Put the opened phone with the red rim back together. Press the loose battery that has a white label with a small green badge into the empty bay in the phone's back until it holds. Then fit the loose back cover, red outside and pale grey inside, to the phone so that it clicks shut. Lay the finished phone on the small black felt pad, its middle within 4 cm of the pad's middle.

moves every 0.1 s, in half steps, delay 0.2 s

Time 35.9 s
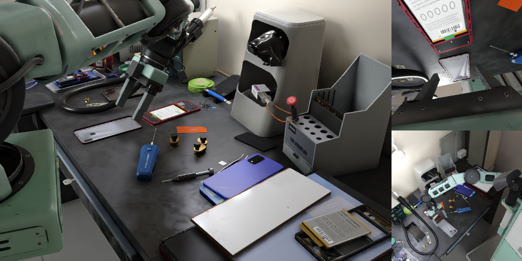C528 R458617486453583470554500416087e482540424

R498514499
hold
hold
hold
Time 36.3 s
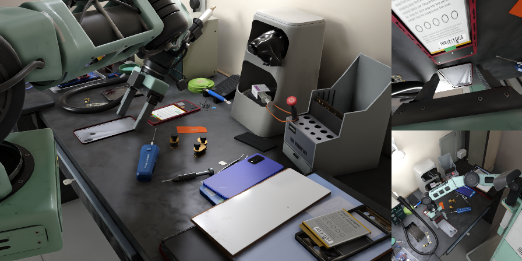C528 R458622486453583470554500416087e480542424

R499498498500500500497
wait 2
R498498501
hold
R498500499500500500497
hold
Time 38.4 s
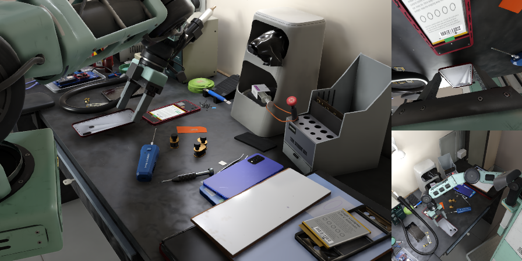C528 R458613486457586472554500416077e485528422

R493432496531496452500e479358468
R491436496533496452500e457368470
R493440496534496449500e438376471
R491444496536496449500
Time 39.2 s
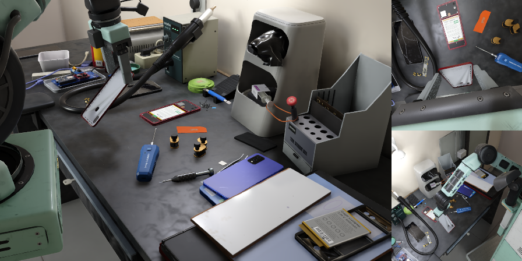C528 R455589485520597515558500419077e463479411

R491480496536496449500e391480496
R491492496536498451500
R491500498538498450500e417526522
R492508500538496450500e450550538
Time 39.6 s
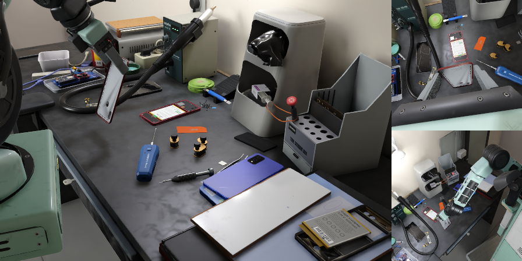C528 R454584484550578537560500420077e441474410

R492512500538496450500e468570550
R490518501536496455500e475582552
R489520499533496460500e469584548
R493516498525498470500e470570535
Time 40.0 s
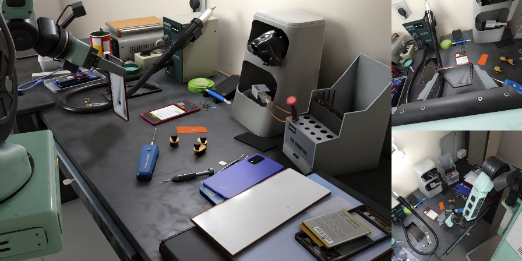C528 R452586484570546555562500421077e433486418

R495510497517500479500
R498504499
hold
hold
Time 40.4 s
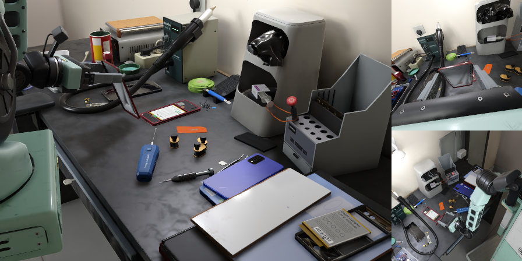C528 R451589484576523561563500422077e427496424

R500500500500500500500
hold
R499502498
R499504498
R497510495497498503500
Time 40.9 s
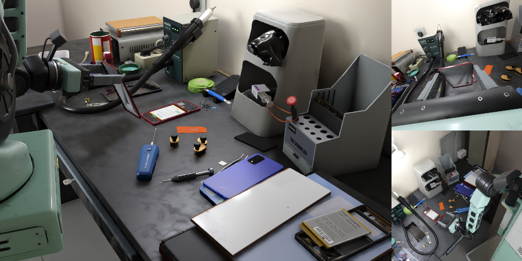C528 R451589484576523561563500422077e427497424

R490516492494498508500
R484520486488500516500
R476524480481500522500
R470524475476500527500
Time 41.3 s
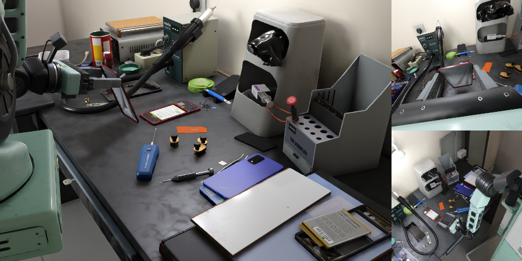C528 R449592483574529561563500423077e428496423

R470528473475500532500
R470530475473500532500
R472532474473500532500
R473534476473500532500
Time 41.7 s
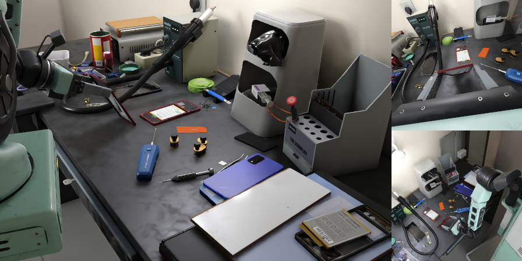C528 R443597478566552554564500423077e433490421

R476532480474500534500
R476534482472500534500
R476534482472500534500
R479538483473500532500
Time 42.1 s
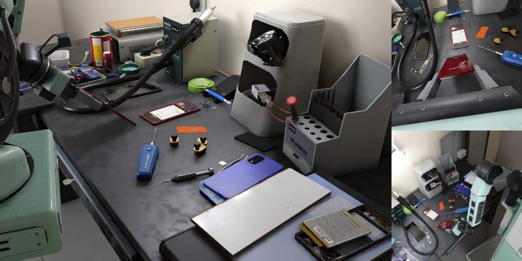C528 R438603473552574543564500423077e441487419

R481538482473500532500
R483538484473500532500
R484540488473500532500
R487540489473500532500
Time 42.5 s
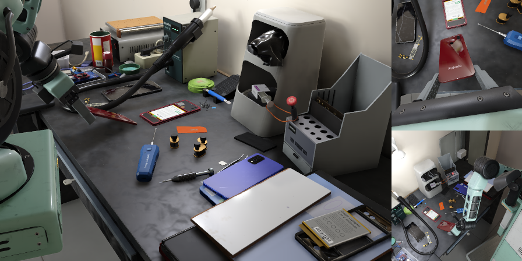C528 R434611470534590527564500423077e451489420

R487540491474500534500
R492538492475500532500
R494534493477500529500
R495526495481500522500
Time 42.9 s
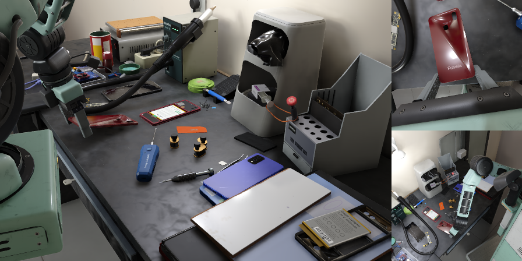C528 R432619468513599510564500423077e464497422

R497516497488500516500
R496508499492500510509
hold
hold
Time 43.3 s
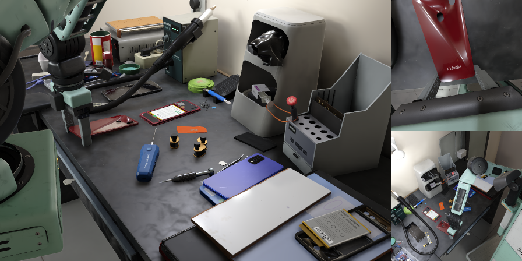C528 R431623468500600500564500423077e472505422

R499500498
Re506504498
hold
hold
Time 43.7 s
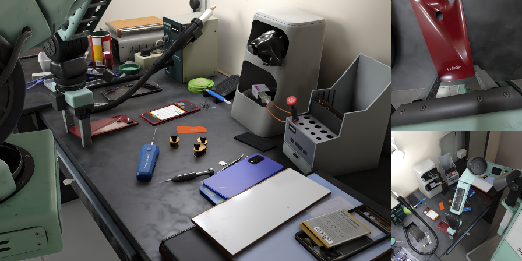C528 R431623468500600500563500423076e473506422

hold
hold
hold
R503498503
R508498506
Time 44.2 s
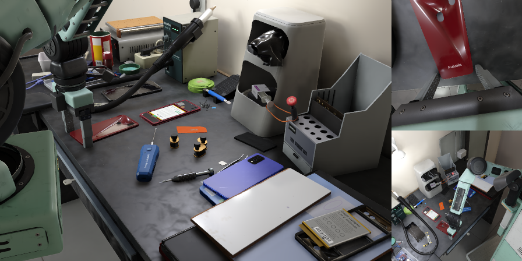C528 R431623467500600500563500423086e473506422

R513500511500498500500
R519500516
R522498519500498500500
R522498519
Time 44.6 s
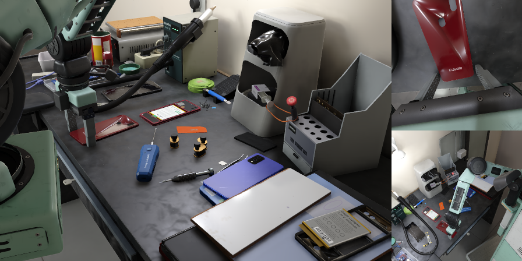C528 R434623470500600500564500423086e475507422

R518498514500498500500
R511498510
R505498505
hold
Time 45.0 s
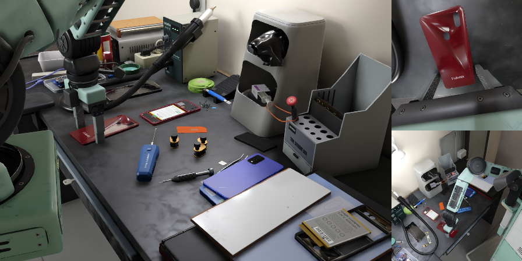C528 R438623473500600500565500424086e477509422

hold
hold
R498500499502500499497
R498498499502500499496
hold
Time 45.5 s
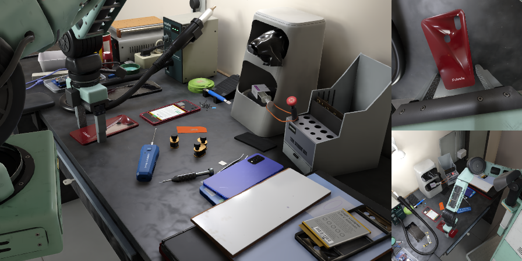C528 R438623473500600500565500424086e477509422

hold
hold
R500500500500500500497
hold
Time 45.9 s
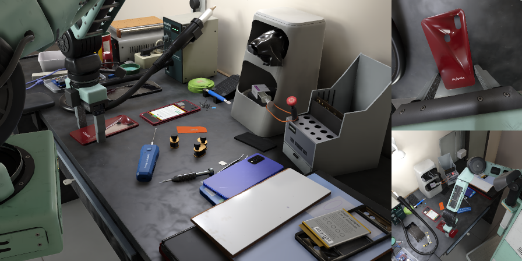C528 R438623473500600500565500424082e477508421

R499500498500500500497
hold
R499498498499500498497
hold
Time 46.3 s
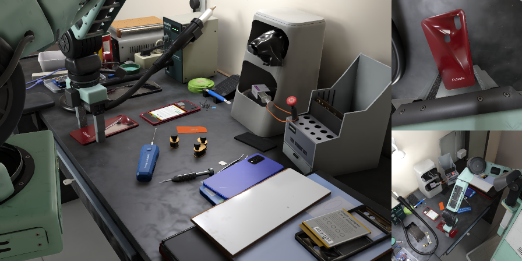C528 R438623473500600500565501424077e477508421

R498498501500500500500
hold
hold
hold
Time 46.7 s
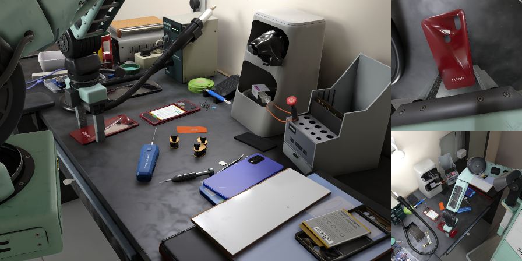C528 R438623473500600500565500424076e476508422

R500490500
R505480503
R517466510
R532456520e525488485
R554458533500502500500e531498485
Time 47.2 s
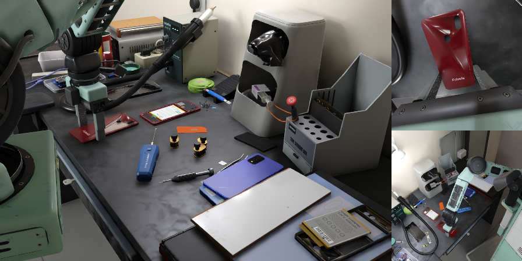C528 R438621473500600500565500424076e477506420

R574470542e534510487
R586486551500504500500e531528494
R594496557500504500500e529542498
R599504560500504500500e523550502
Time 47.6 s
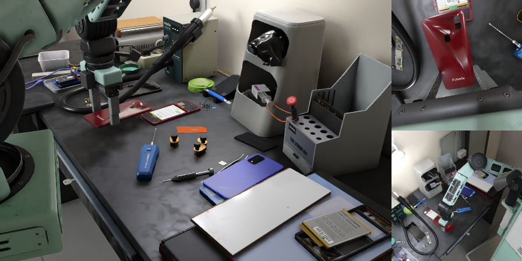C528 R450614481500600500564500423076e484508418

R599504560500504500500e514552507
R592504556e506552509
R580502549501504498500e501550510
R557502536
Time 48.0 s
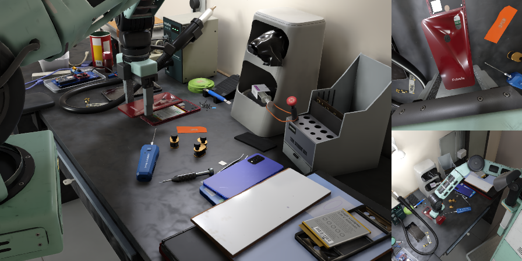C528 R470614493499600499562500422076e487518419

R539500523
R517500510
R505498503500500500500
hold
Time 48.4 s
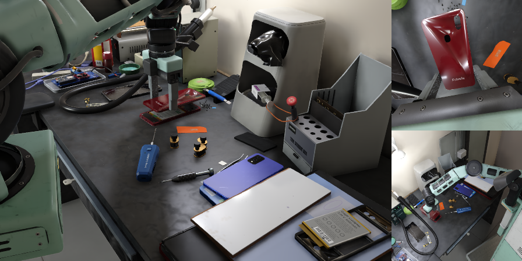C528 R481615499500600500561500421076e487525420

hold
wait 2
R495502497
R492506494
R487512491
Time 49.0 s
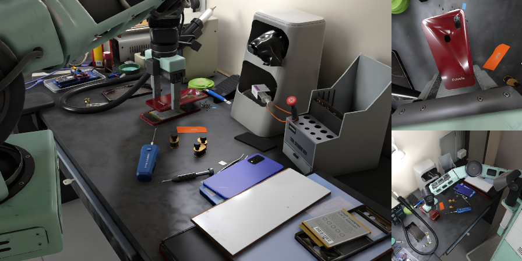C528 R481615500500600500561500421076e487525420

R484516488
R482520488
R485520490
R488518493
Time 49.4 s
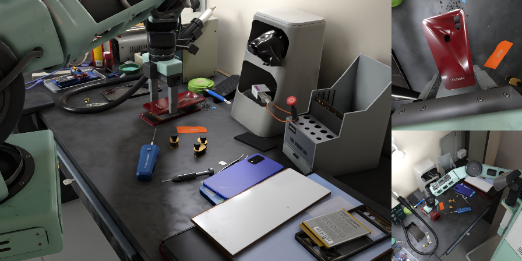C528 R479618498500600500561500421076e487525420

R493514496
R495508497
R498506499500500500508
R498502499
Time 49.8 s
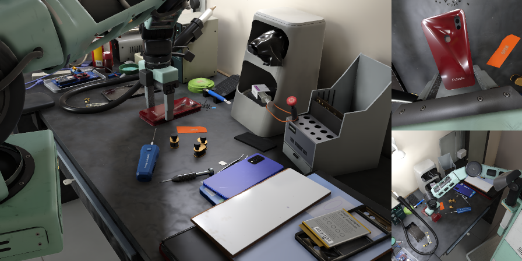C528 R477621497500600500561500421076e487526421

hold
hold
hold
hold
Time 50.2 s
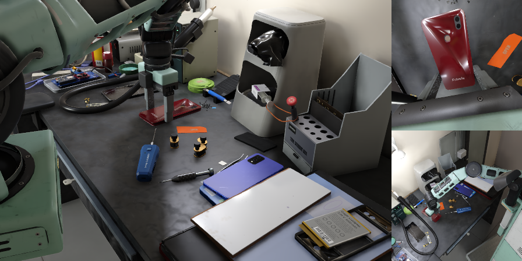C528 R477622497500600500561500421083e487526421

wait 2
R500494500
R503492503
R510488508
R518490514
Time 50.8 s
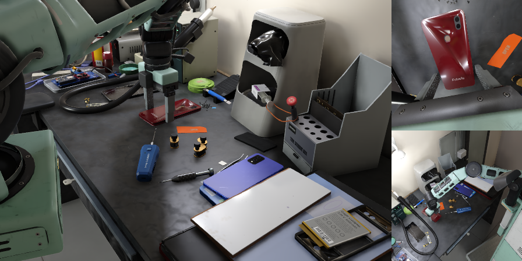C528 R477621497500600500561500421084e487526421

R526490518
R526492520
R521494517
R513496511
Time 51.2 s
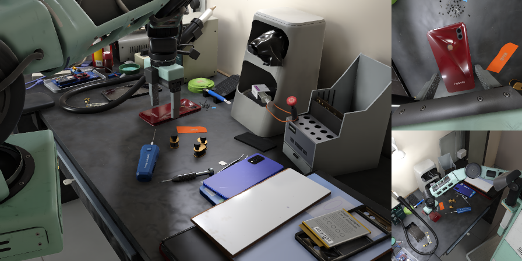C528 R482620500500600500561500421084e485529422

R507498504
hold
hold
R498498501500500500460
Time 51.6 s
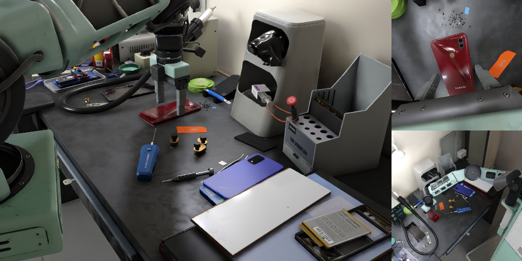C528 R484620502500600500561500421084e484531422

R500498500500500500460
R498498501500500500460
hold
R498498499502500499463
hold
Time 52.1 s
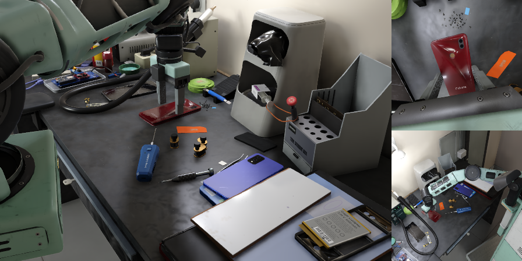C528 R484620502500600500561500421044e484531422

hold
hold
hold
hold
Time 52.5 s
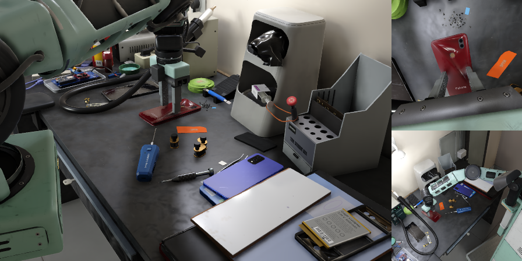C528 R484620502500600500561501421032e485530422

hold
R500500500
R500504500
R498508499
R498512499
R498516499
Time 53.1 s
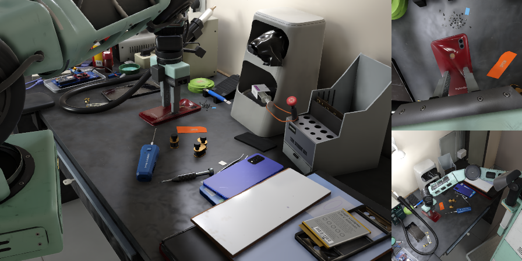C528 R484620502500600500561500421032e484531422

R499520498
R499526498
R499530498
R497532497
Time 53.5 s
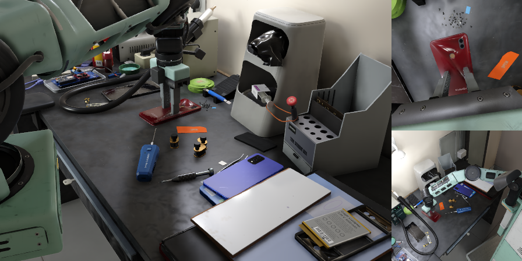C528 R484621502500600501561501421032e484532422

R497534497
hold
R497534497498500501500
hold
hold
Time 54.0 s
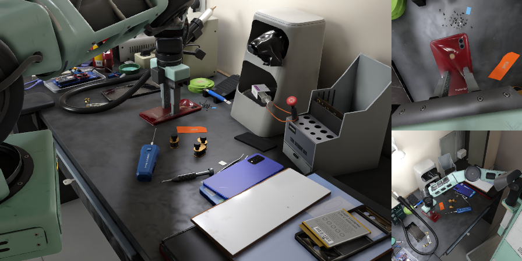C528 R484621502500600501561501420032e484532423

R497528495
R498522494
R498512494
R497502495
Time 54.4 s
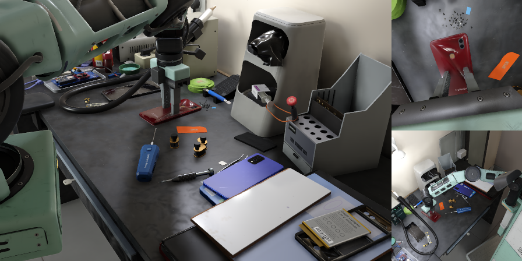C528 R484621502500600500561500420032e483532423

R497496495
R497490497500500500540e509498495
R495488495500500500540e509494495
R487492491500500500540
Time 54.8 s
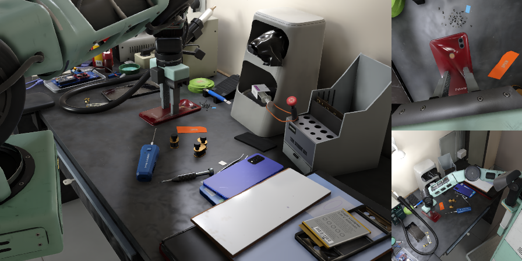C528 R484621502500600500561500421032e484531422

R477496483500500500540
R469496477500500500540
R464496473
R464496473
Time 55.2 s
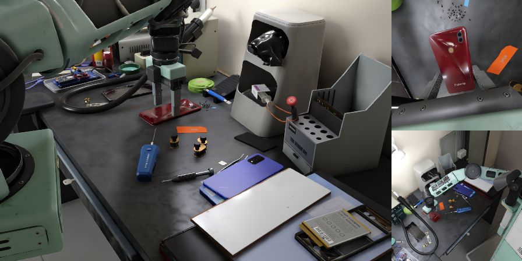C528 R480620499500600500561500421072e486527421

R471496479
R479496485
hold
R495500495
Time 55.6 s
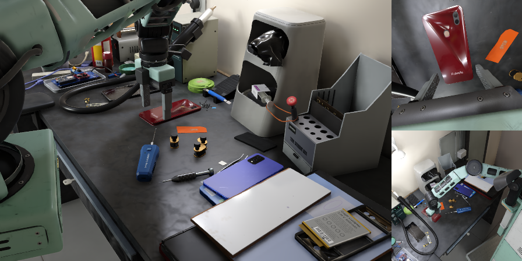C528 R474619495500600500561500421087e487522420

hold
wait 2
R498502501
R498506501
R498510499
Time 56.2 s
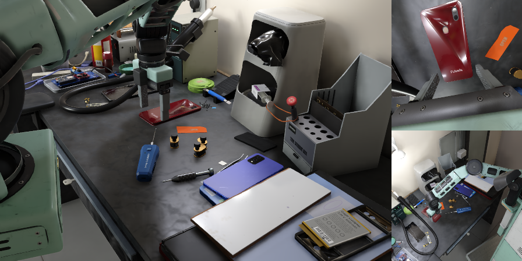C528 R474620494500600500561500420087e487522420

R497514497
R497514497
R498510499
hold
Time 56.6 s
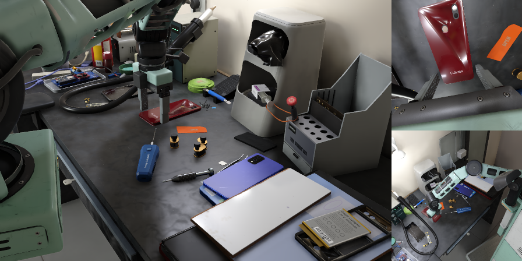C528 R473622494500600500561500421087e487524420

hold
hold
R498500499502500499496
hold
R500498500
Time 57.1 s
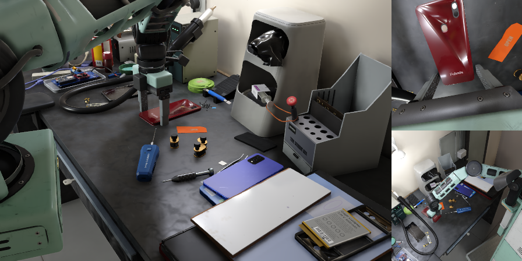C528 R473623494500600500561500421087e487524420

hold
R500498500500500500496
hold
R498498499500500500496
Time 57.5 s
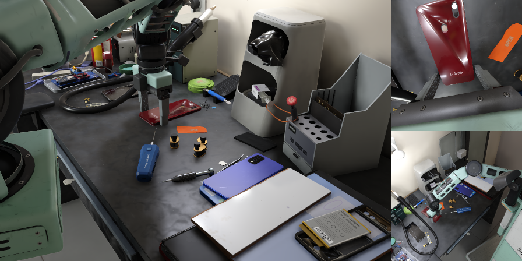C528 R473623494500600500561500421079e487524420

R498498499
R498498499500500500496
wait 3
R500494500
R500490500
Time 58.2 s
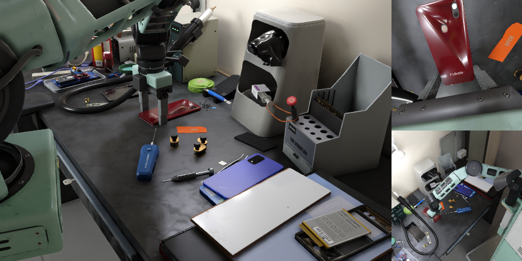C528 R473623494500600500561500421076e487524420

R500478500
R498466499
R498458499e504474493
R499456498499500498500e504476493
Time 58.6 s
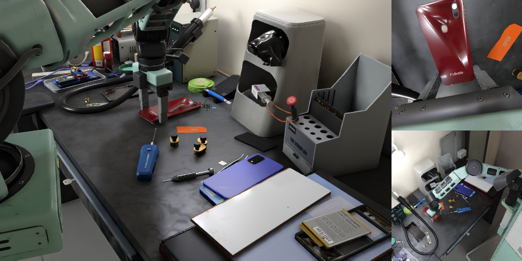C528 R473620494499600500561500421076e487521420

R500462500
R500470500
hold
R499494498
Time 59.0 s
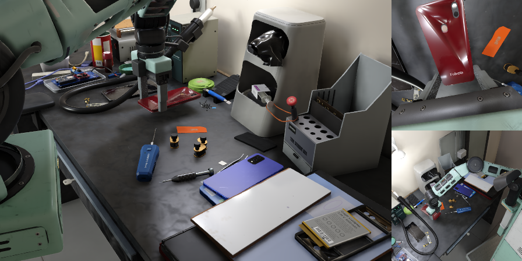C528 R473612494500600500561500421076e488517419

hold
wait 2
R511498493500512500500
R525496485500528500500
R548496472502552499500
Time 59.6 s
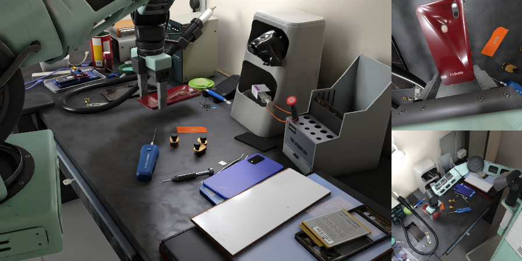C528 R473612494500600500560500420076e488517418

R566496459502574499500e537472469
R588496449500594500500e543470461
R596498443500604500500e543470459
R598498442499606498500e537468459
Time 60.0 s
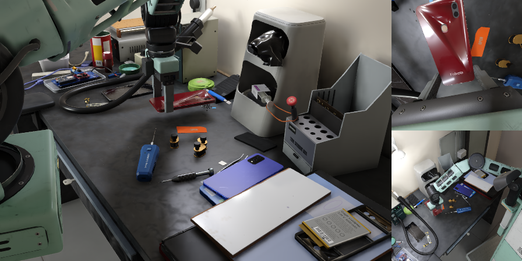C528 R484612488500600500524500403076e495512412

R599498444499602498500
R591500455500584500500
R584504465499564498500
R564514476499538498500
